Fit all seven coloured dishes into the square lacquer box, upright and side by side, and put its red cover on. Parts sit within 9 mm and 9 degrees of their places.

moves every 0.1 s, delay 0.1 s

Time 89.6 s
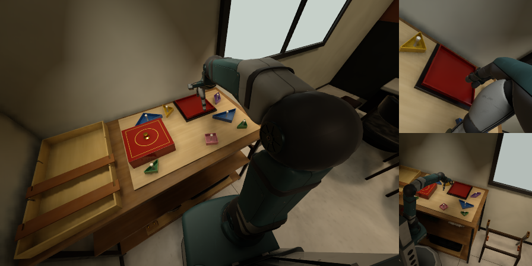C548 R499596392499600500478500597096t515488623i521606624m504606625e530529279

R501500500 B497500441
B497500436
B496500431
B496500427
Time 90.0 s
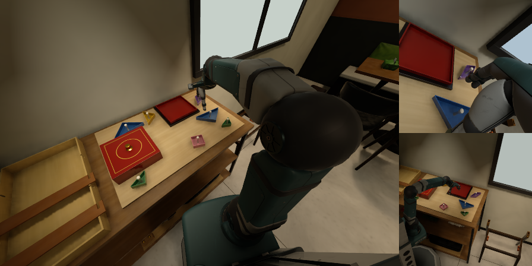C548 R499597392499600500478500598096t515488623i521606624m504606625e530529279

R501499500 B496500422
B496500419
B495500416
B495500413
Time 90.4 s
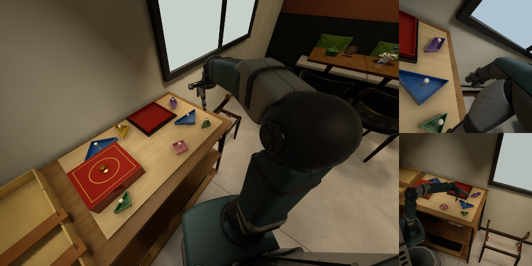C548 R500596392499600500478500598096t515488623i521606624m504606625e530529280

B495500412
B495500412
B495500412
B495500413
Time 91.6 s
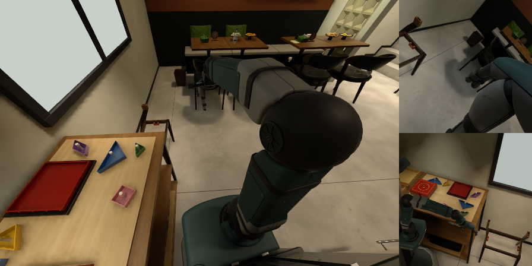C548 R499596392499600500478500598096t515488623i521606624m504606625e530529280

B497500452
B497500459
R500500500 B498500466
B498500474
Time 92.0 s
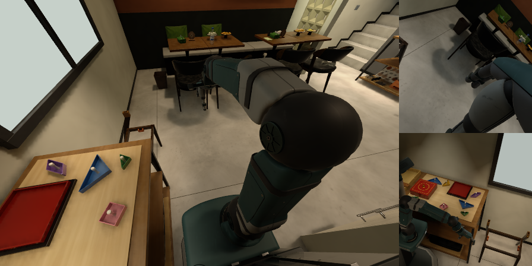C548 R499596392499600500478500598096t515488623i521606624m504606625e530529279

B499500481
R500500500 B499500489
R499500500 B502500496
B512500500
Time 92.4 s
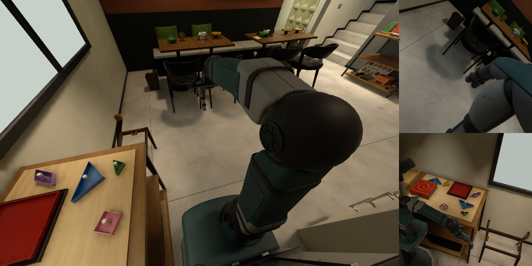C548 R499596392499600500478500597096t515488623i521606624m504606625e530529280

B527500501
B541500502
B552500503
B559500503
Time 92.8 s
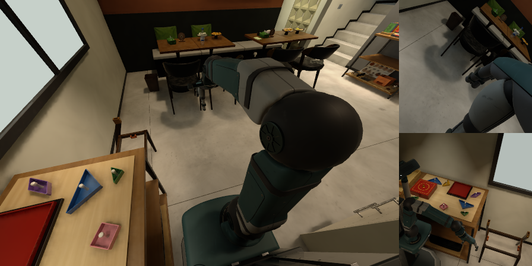C548 R499596392499600500478500597096t515488623i521606624m504606625e530529280

B560500502
B556500501
B547500501
B535500501
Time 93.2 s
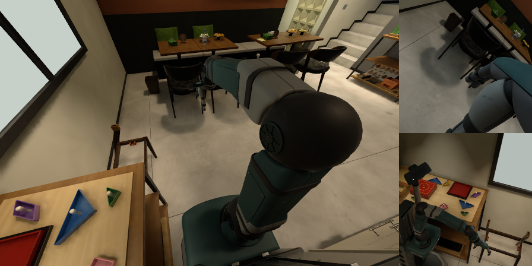C548 R499597392499600500478500597096t515488623i521606624m504606625e530529279

B519500500
B506500501
B500500505
B500500511
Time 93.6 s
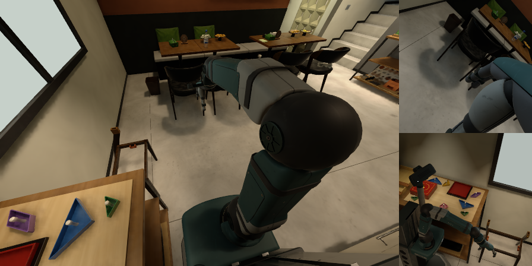C548 R499596392499600500478500597096t515488623i521606624m504606625e530529280

B501500519
B502500526
B502500533
R499500500 B503501540
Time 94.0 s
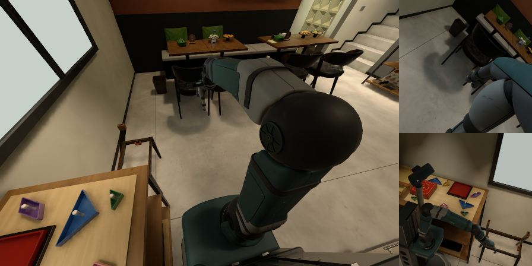C548 R499596392499600500478500597096t515488623i521606624m504606625e530529280

B503501547
B504501552
B504501557
B504501563
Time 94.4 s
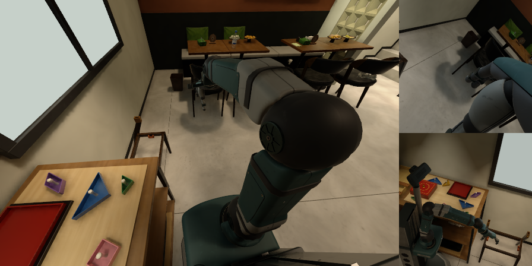C548 R499596392499600500478500597096t515488623i521606624m504606625e530529280

B504501567
R499500499 B505501572
B505501576
B505501579
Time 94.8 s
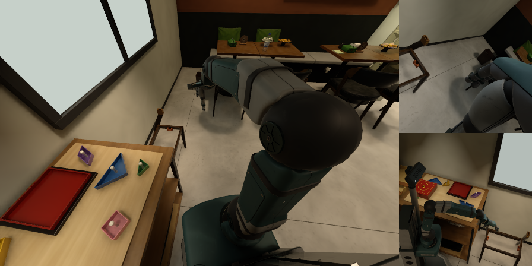C548 R499597391499600500478500597096t515488623i521606624m504606625e530529279

B505501582
B506501584
B506501586
B505501587
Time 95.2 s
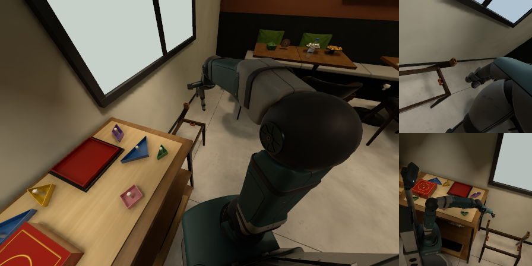C548 R499596391499600500478500597096t515488623i521606624m504606625e530529279

B505501589
B505501589
B506501588
B506501587
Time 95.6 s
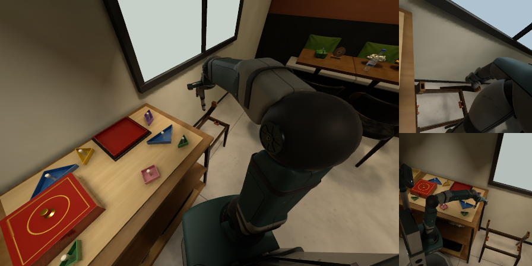C548 R499596391499600500478500597096t515488623i521606624m504606625e530529279

B506501586
B505501583
B504501580
B504501578
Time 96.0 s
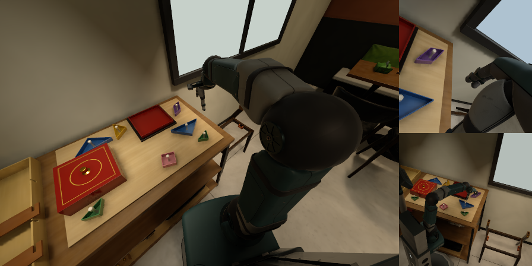C548 R499596391499600500478500597096t515488623i521606624m504606625e530529279

B505501575
B505501570
B504501565
B503501560
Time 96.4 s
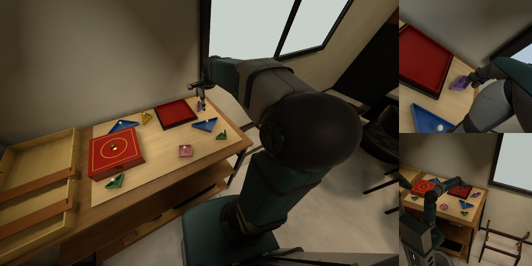C548 R499597391499600500478500597096t515488623i521606624m504606625e530529279

B503501556
R500500500 B503501550
B502501544
B502501537
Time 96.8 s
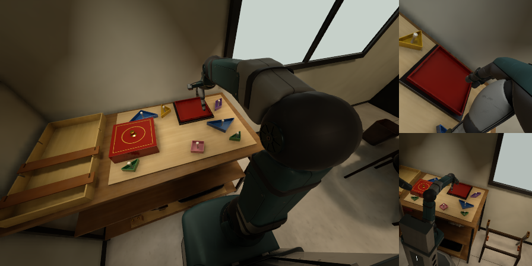C548 R499596391499600500478500597096t515488623i521606624m504606625e530529279

R501499500 B502501531
B501501524
B500501517
R501500500 B500501511
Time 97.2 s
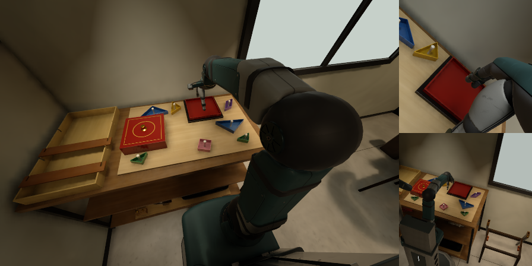C548 R499596392499600500478500597096t515488623i521606624m504606625e530529279

hold
hold
hold
hold
hold
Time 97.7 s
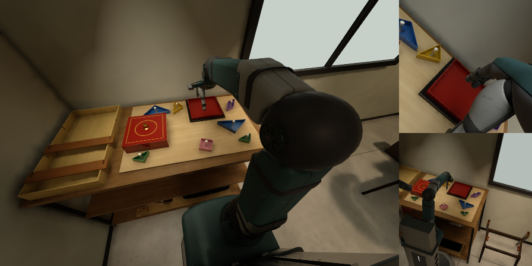C548 R499596392499600500478500597096t515488623i521606624m504606625e530529280

R500499500 B500500500
R500495500e500495500
R500487500e500487500
R500480500e500480500
R500474500e500478499
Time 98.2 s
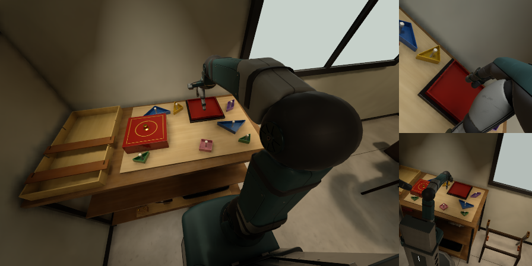C548 R499596392499600500478500597096t515488623i521606624m504606625e530528279

R500473500e500478499
R500476500e500478500
R500478500e500478500
R500479500e500478500
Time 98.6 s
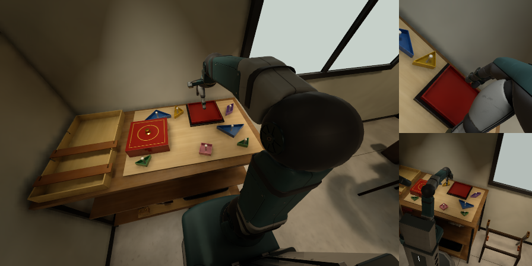C548 R499595392499600500478500597096t515488623i521606624m504606625e530528279

R501479500e500478500
R501479500e500478500
R500479500e500478500
R500481500e500478500
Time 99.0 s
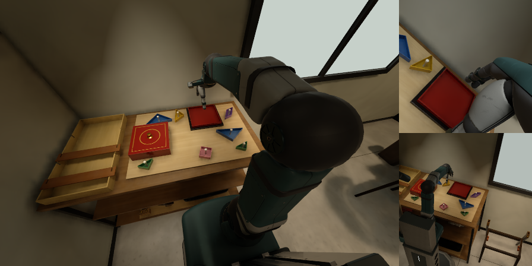C548 R499595392499600500478500597096t515488623i521606624m504606625e530528279

R500487500e500481501
hold
hold
hold
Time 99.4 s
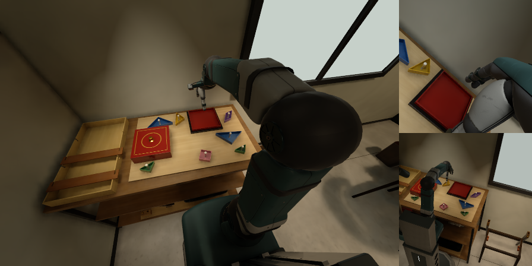C548 R499597392499600500478500597096t515488623i521606624m504606625e530529280

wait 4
Ri501500500m501500500
Ri502500500m502500500
hold
hold
Ri501500500
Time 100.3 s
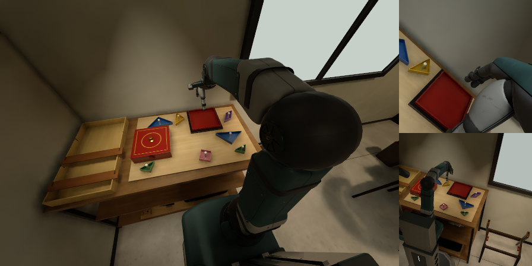C548 R499596392499600500478500597096t515488623i524605624m506606625e530529280

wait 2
R494504506500499500500t500508501i500489501m500492500
R487509514500498500500t500511501i500485501m500488500
R479516525500497500500t500513501i500486500m500488500
R473520532500496500500t500512500i500489500m500488500
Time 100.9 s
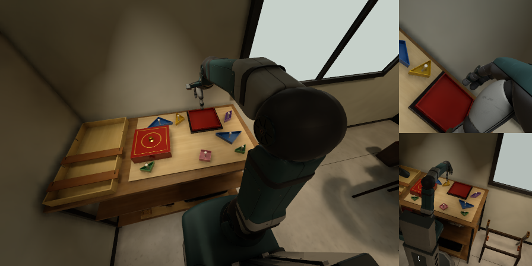C548 R494600397499600500475500597080t515498624i524591625m506596625e528530287

R469523536500496500500t500512500i500488500m500488500
R467523537500496500500t500512500i500488500m501488500
R467523537501496500500t500512500i500488500m501488500
R467523537501496500500t500511500i500488500m500488500
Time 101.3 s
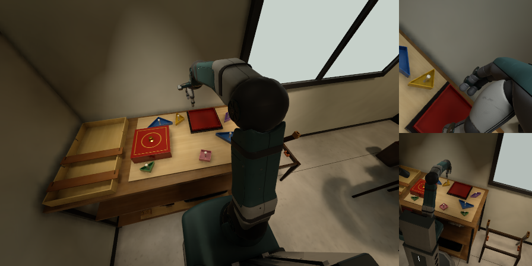C548 R482609412500600499470501595052t515512624i524577625m507582625e521537305

R467523537501496500500t500510500i500488500m500488500
R468523537501497500500t500509500i500495500m500488500
R467523537501497500500t500509500i500496500m500495500
R468524537501497500500t500503500m500495500
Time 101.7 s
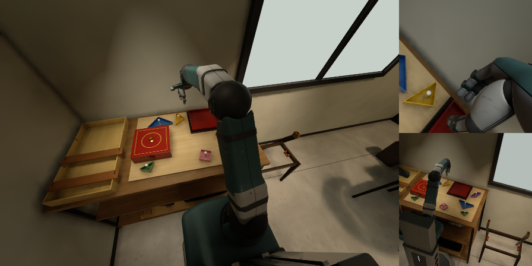C548 R468619428500600499465501594029t515523625i524568626m507568625e513549321

R469525536501497500500t500504500
R472527532t500502499i500498499m500497499
R481530521501499501500t500507498i500496499m500496498
R490533511t500502500i501500500m499500500
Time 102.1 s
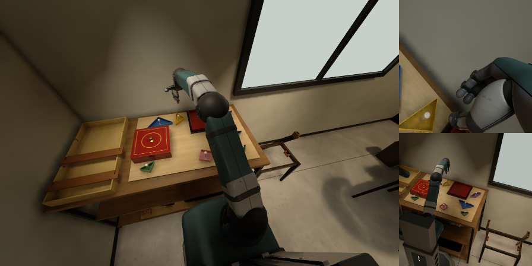C548 R458630440500600499462501592022t515528624i524565625m507565625e506565334

R496533504i500501501m500501501
R499534501t500498501m500502501
R500534500
R500532500
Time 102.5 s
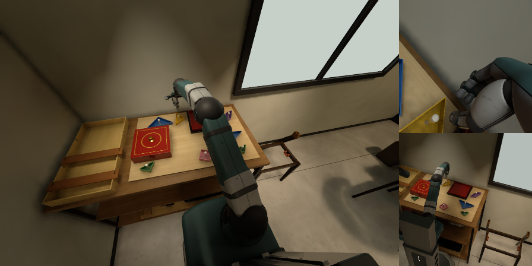C548 R457645442500600500462500592023t515528624i524566626m506566625e504570337

R500528500
R500523500
R501513500
R501505499
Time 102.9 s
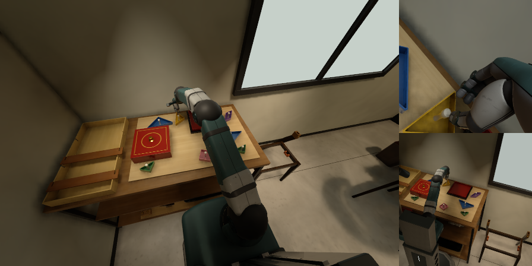C548 R457654442500600500462500592023t515528624i524566626m506566625e503573339

hold
hold
R500505500
R500511501
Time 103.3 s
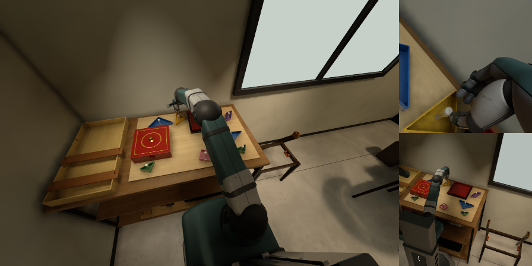C548 R457655442500600500462500592023t515528624i524566626m506566625e503573339

R500515501
R500515501
R500515500
R500513500
